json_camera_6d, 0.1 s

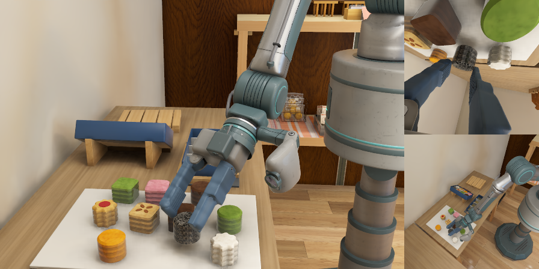R -12 130 641, -46 81 -38, 81 21 -55, 42. Base. Camera 416, 0 -94 -35
{"arm": {"position": [-0.012, 0.130, 0.641], "rotation": [0.362, 0.556, 0.749, 0.812, 0.207, -0.546], "gripper": 0.042}, "base": [0.000, 0.000, 0.000]}

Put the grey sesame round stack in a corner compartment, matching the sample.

{"arm": {"position": [-0.012, 0.100, 0.642], "rotation": [0.369, 0.561, 0.741, 0.796, 0.220, -0.563], "gripper": 0.042}, "base": [0.000, 0.000, 0.000]}
